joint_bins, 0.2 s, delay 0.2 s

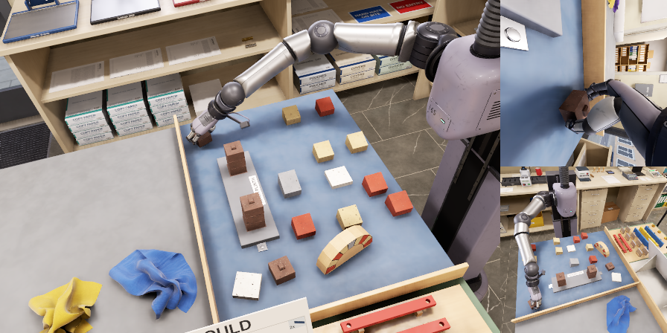R joints 95 37 53 52 -98 -26 1, 701 -330 19, 19 -46 -86, 92 38 0, 43, tips 13 11 104, 19 66 105, 5 66 105, -9 34 52. Torso joints 750. Base. Camera 699 637 868, -10 -68 -73, -96 25 -10

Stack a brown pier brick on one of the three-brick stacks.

131 131 131 133 125 124 128 89 128 128 128 128 128 128 128 128 128 128 128 128 129 128 128 128
